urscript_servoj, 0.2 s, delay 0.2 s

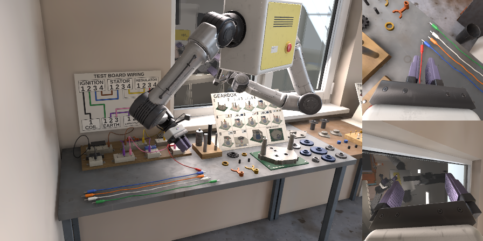R joints -33 6 -35 139 34 18 6, 283 -63 1185, 86 20 48, -52 38 76, 94. L joints 14 47 -62 105 78 -96 58, 174 232 853, -75 -11 -65, -14 99 0, 17. Torso joints 502. Base. Camera -616 1081 1411, 65 -67 -35, -71 -70 3
servoj([-0.5782, 0.1035, -0.6076, 2.4264, 0.5969, 0.3114, 0.0998]) # right
rq_move(0) # right
servoj([0.2387, 0.8143, -1.0906, 1.8413, 1.3536, -1.6827, 1.0164]) # left
rq_move(208) # left
set_torso([0.502])
set_base([0.000, 0.000, 0.0000])

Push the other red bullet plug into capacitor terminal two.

servoj([-0.5775, 0.1035, -0.6082, 2.4255, 0.5967, 0.3123, 0.0999]) # right
servoj([0.2172, 0.7672, -1.0885, 1.6729, 1.4421, -1.6878, 0.9378]) # left
set_base([0.000, 0.000, 0.0002])
